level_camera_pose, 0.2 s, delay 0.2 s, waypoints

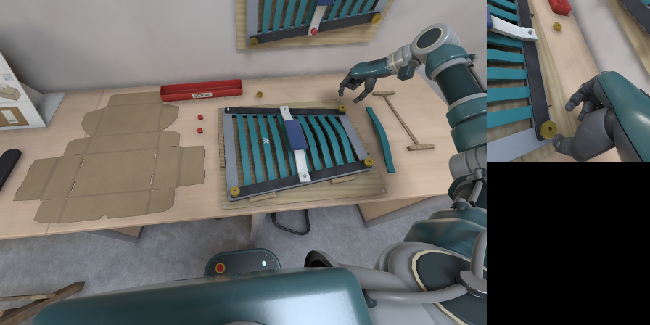R 364 439 513, -1 100 0, -78 -1 63, 22, tips 14 21 124, 15 73 126, 6 43 74, -10 40 66, -21 39 60. Base. Head -6 60. Camera 535, 0 87 49, 100 0 0
R591610378499600500422499563022t500500500i500500500m500500500r500500500l500500500 B500500500 E500500

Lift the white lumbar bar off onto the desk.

R591610378500600500422500563049t500481501i501521501m499512531l500499500 E501498
